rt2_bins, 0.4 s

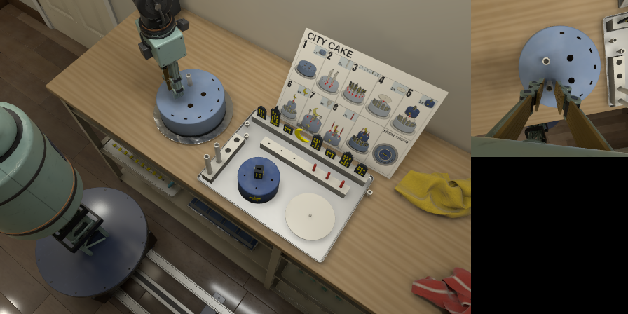R 493 -221 136, 0 0 -100, -35 -94 0, 28. Base. Camera 18 -824 1044, 37 30 -88, 58 -81 -3

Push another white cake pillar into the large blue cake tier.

0 121 108 162 128 128 120 214 128 128 128
